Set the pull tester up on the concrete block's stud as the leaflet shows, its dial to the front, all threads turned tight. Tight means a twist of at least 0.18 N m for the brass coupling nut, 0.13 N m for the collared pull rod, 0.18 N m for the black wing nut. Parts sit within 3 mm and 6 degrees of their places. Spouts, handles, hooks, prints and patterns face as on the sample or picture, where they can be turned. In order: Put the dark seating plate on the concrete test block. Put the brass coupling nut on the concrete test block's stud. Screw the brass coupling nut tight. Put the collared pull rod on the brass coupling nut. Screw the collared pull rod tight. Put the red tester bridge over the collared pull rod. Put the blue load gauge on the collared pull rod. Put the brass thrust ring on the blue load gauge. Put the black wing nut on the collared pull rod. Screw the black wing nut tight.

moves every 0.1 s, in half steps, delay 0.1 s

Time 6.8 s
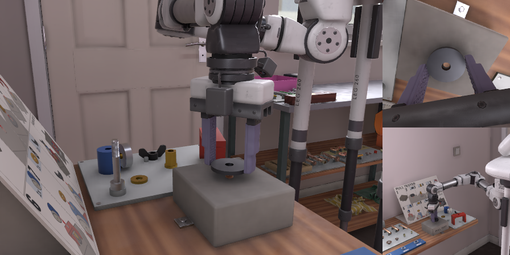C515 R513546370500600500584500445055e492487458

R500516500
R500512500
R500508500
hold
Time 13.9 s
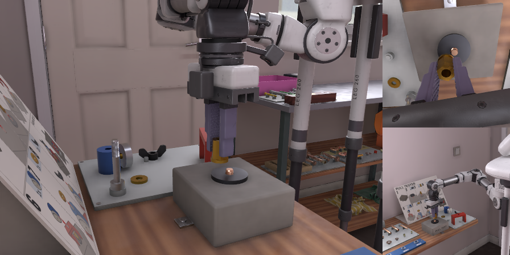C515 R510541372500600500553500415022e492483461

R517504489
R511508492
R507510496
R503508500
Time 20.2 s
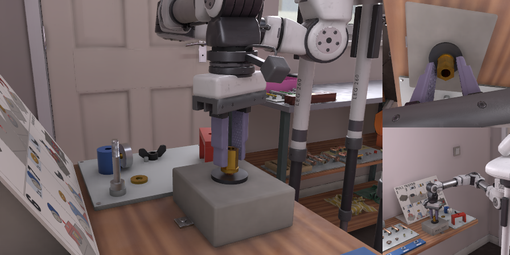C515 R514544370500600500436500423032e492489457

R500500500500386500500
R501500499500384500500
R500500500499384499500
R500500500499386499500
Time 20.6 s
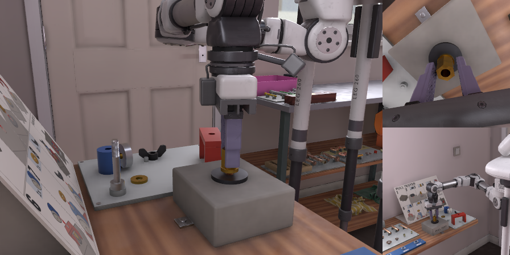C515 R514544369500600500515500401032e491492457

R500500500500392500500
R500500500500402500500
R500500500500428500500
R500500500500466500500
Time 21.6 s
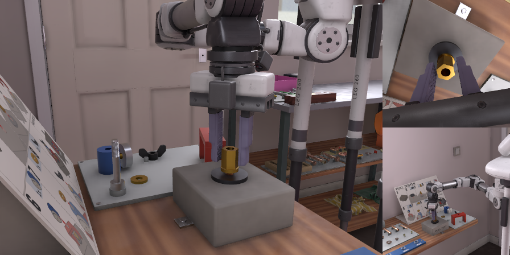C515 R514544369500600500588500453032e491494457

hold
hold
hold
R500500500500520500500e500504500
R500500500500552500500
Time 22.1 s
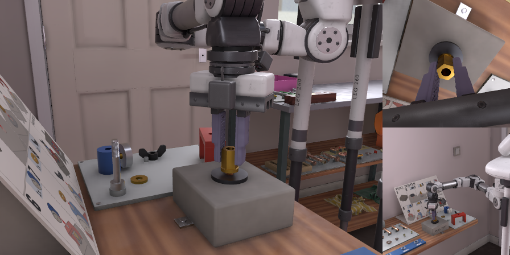C515 R513544369500600500588500453022e491494457

R500500500500582500500
R500500500500602500500
R500500500500612500500
R500500500501614501500e500494500
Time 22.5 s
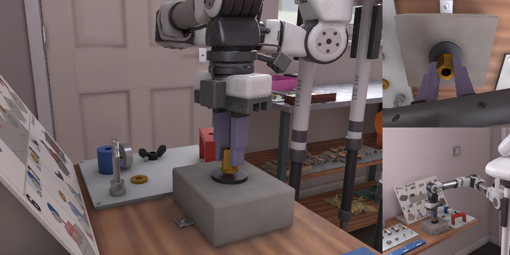C515 R513544370500600500552500415022e491493457

R501500499501614501500
R501500499501614501500
R501500499501614501500
R501500499501614501500
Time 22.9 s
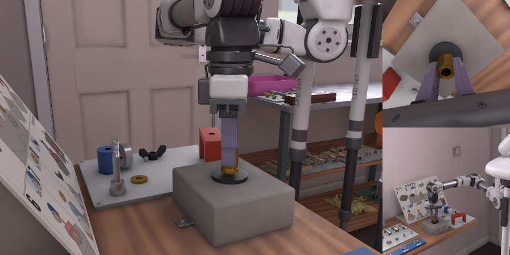C515 R513544370500600499472500404022e491492458

R501500499503614500500
R501502499503614500500
R501502499503614500500
R500502497503614500500e503486494
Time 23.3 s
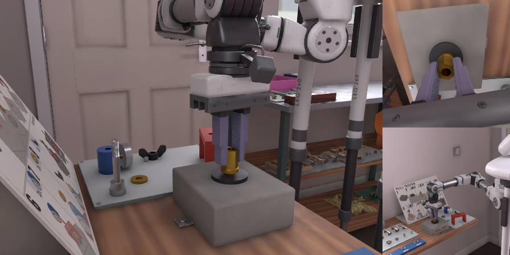C515 R513544370500600499410499456022e492488458

R500502497503614500500
R500502497503616500500
R500502497501616499500
R499502499501614499500
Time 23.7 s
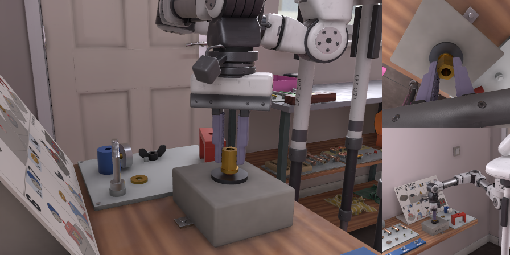C515 R514544370499600499407500537022e492484458

R499502499501614499500e503488497
R499502499501614499500
R499502499501614499500
R499502499501616499500
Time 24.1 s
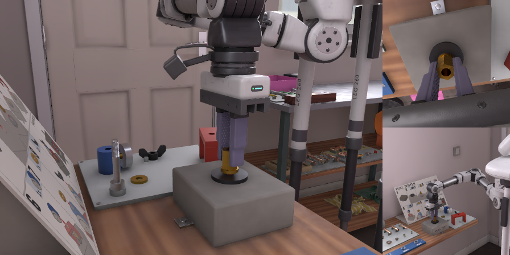C515 R514544370499600499465500594022e493481458

R497502500501616499500
R497502500501614499500
R497502500501608499500
R499502501501598499500
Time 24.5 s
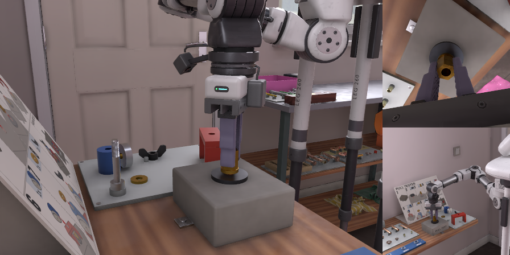C515 R514544369499600500546501589022e495475458

R499502501501572499500e503490500
R497502503501534499490
hold
hold
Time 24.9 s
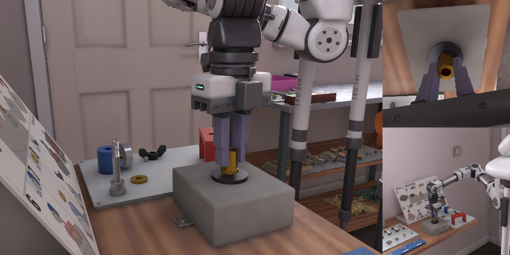C515 R514544369499600500584501555022e496472457

hold
hold
hold
R500500500500500500500
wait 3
R499500501500500500510
hold
hold
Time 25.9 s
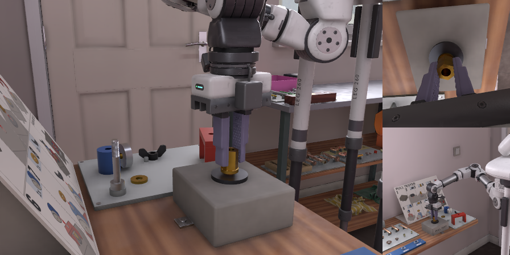C515 R514544369499600500584501554021e496472457

R500500500
R500500500501486499500
R500500500501452499500
R499502501499420499500
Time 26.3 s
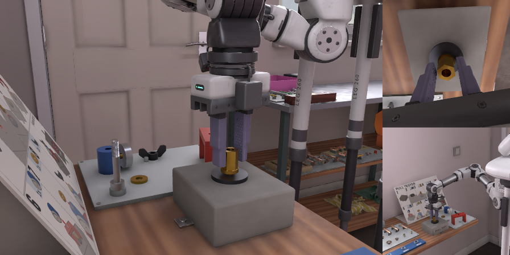C515 R514544369500600500580500561031e496472457

R499502501499400499500
R500500500500390500500
R501500499500386500500
R501500499499386499500
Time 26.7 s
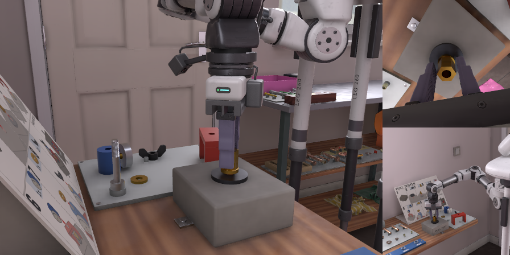C515 R513544370500600500518500598031e494477458

R500500500499386499500
R500500500500386500500
R500500500500386500500
R500500500499386499500
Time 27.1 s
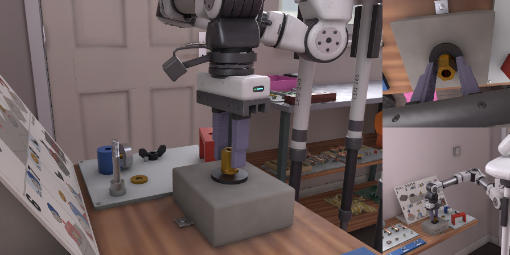C515 R514544369500600500439500579031e493481458

R500500500499386499500
R500500500497386500500
R500500500500386500500
R500500500500386500500e497520497
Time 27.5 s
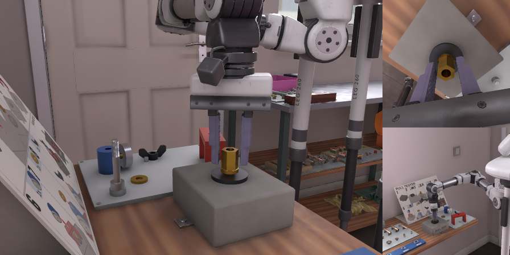C515 R513544370500600500400500508031e492485458

R501500499500386500500
R500500500499386499500
R500500500499386499500
R500500500500386500500
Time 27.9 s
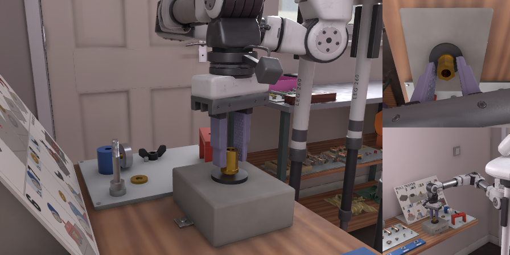C515 R514544370500600500427500432031e492489458

R500500500500386500500
R500500500499386499500
R500500500499386499500
R500500500500386500500
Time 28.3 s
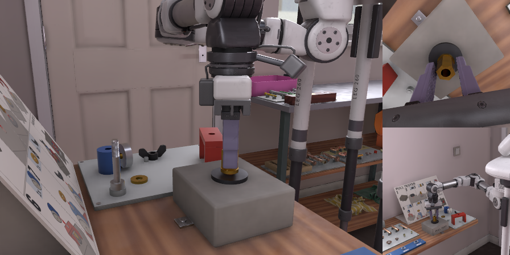C515 R514544370500600500501500400031e491492457

R500500500500386500500
R500500500500390500500
R500500500500398500500
R500500500500420500500
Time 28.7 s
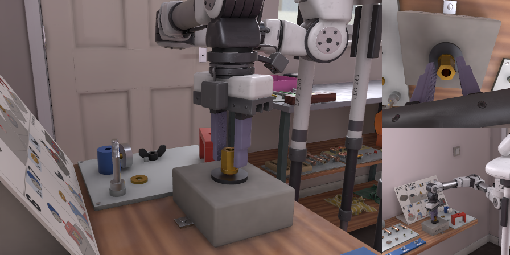C515 R514544370500600500573500432031e491494457

R500500500500458500500
hold
hold
R500500500500500500482
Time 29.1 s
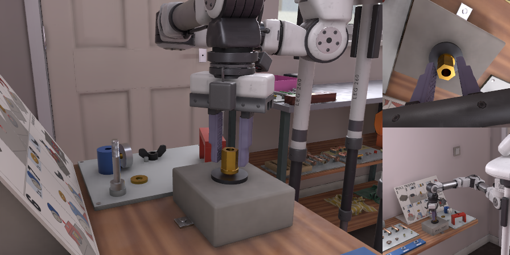C515 R514544370500600500589500455031e491494457

hold
hold
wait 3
R500500500500502500500
R500500500500530500500e500506497
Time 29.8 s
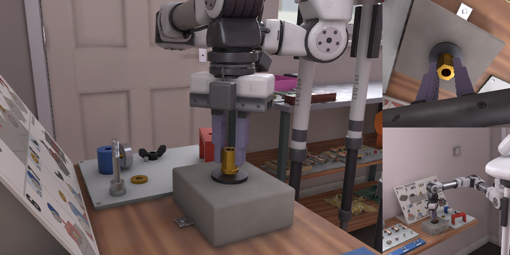C515 R514544370500600500589500455022e491494457

R500500500500564500500
R500500500500590500500
R500500500500606500500
R500500500500614500500
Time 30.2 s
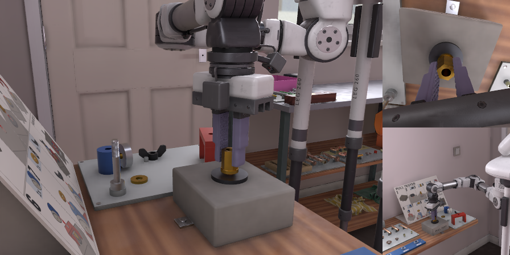C515 R513544370500600500564500424022e491494457

R500500500500614500500
R500500500501614501500
R500500500501614501500
R500500500501614501500e501492499
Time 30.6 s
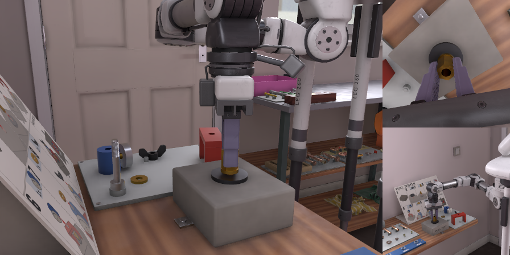C515 R513544370500600500487500401022e491492458

R500500500501614501500
R500500500503614500500
R500500500503614500500
R500500500503614500500
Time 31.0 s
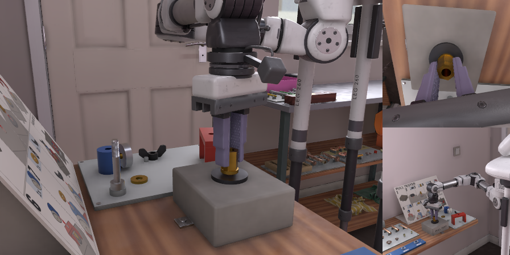C515 R514544370500600499418500443022e492489458

R500502500503616500500
R499502499503616500500
R499502499503614500500e503486494
R499502499503614500500
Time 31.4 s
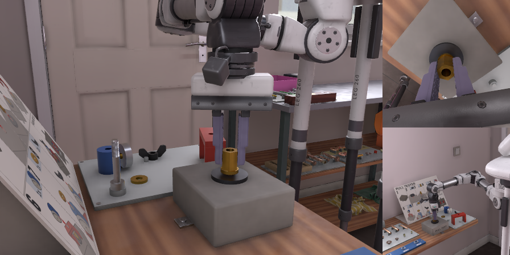C515 R514544370500600499403500523022e492485458

R499502499501614499500
R499502499501614499500
R499502499501614499500
R499502499501616499500e504484496
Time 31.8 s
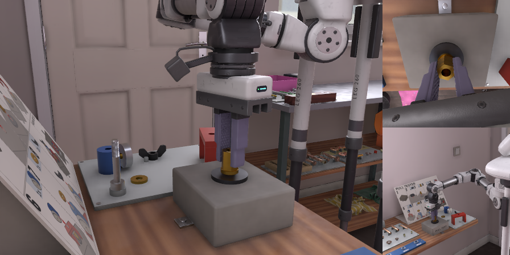C515 R514544370499600499451500587022e493481458

R497502500501616499500
R499502501501614499500
R499502501501614499500
R499502501501606499500
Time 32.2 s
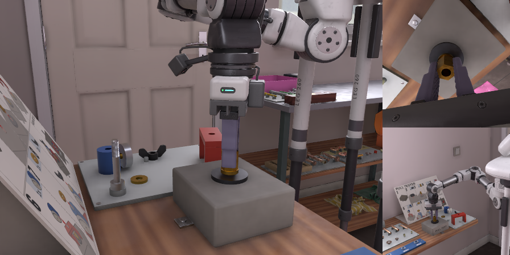C515 R514544369499600499532501595022e494477458

R499502501501594499500e504486499
R499502501501560499500
R499502501501524499500
hold
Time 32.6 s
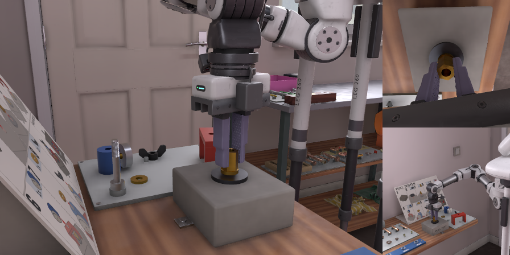C515 R514544369499600500582501557022e495473458

hold
R499502501501500499510
hold
hold
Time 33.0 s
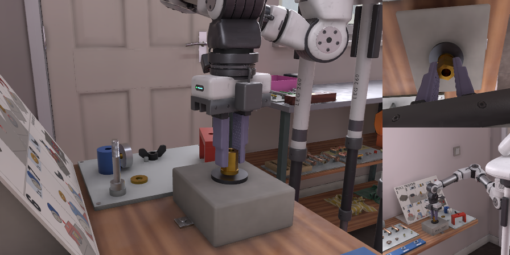C515 R514544369499600500584501554024e495473457

hold
R500500500500486500500
R500500500499454499500
R500500500499422499500
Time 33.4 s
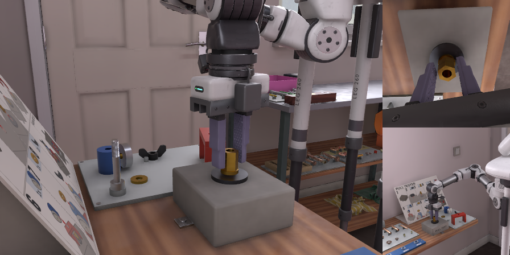C515 R513544369500600500579500561032e495473457

R500500500500400500500
R500500500500390500500
R501500499500386500500
R500500500500386500500
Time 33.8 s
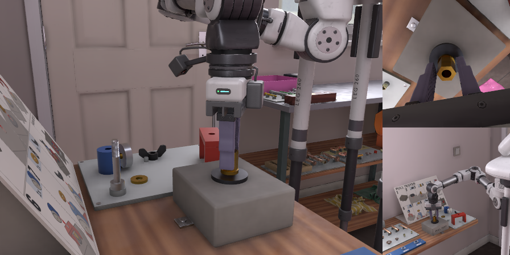C515 R513544370500600500518500598032e494477458

R500500500499386499500
R500500500499386499500
R500500500500384500500
R500500500500384500500
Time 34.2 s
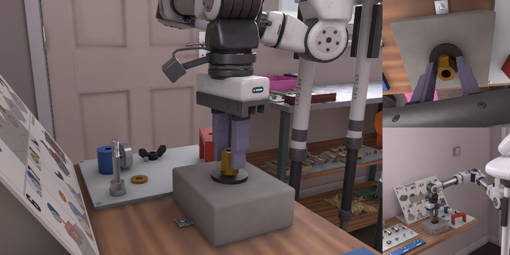C515 R513544370500600500439500580032e493482458

R501500499499386499500e496526499
R500500500499386499500
R500500500500386500500
R500500500500386500500
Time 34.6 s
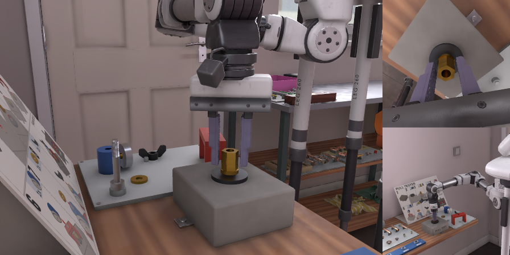C515 R513544370500600500400500508032e492487458

R500500500499386499500
R500500500499386499500
R500500500499386499500
R500500500500386500500
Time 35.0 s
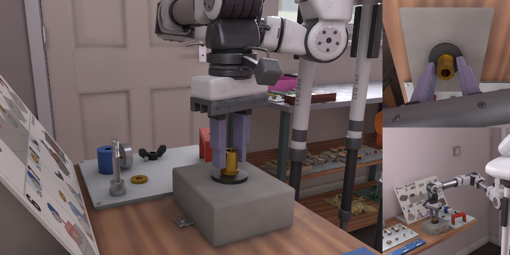C515 R513544370500600500427500432032e492490458

R500500500500386500500
R501500499499386499500
R500500500499386499500
R499500501500386500500
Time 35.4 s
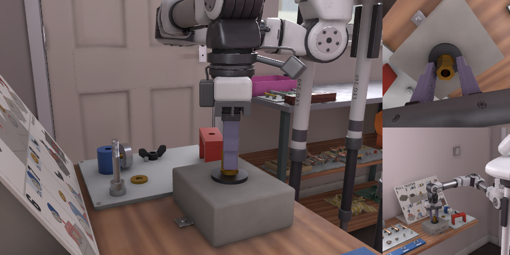C515 R514544369500600500502500400032e491492457

R500500500500386500500
R501500499500390500500
R500500500499400499500
R500500500499420499500
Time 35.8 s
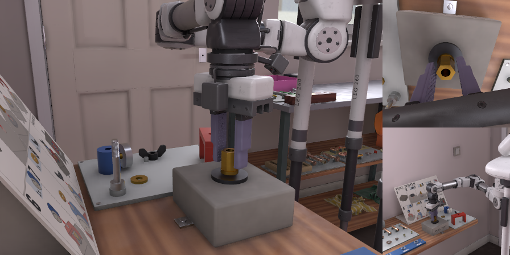C515 R514544369500600500574500432032e491494457

R500500500500458500500
hold
hold
R500500500500500500500
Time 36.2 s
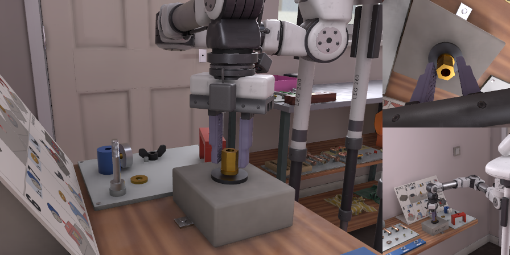C515 R514544369500600500589500455032e491495457

hold
hold
R500500500500500500482
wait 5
R500500500500514500500
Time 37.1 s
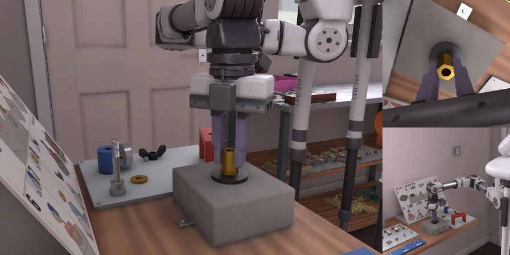C515 R513544370500600500589500455022e491495457

R500500500500546500500e500502500
R500500500500578500500
R500500500500600500500
R500500500500610500500
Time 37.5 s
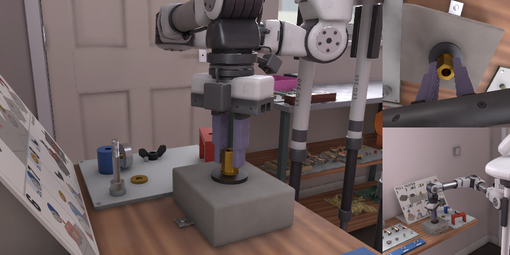C515 R513544370500600500571500430022e491495457

R500500500501614501500e500496500
R500500500501614501500
R501500499501614501500
R501500499501614501500
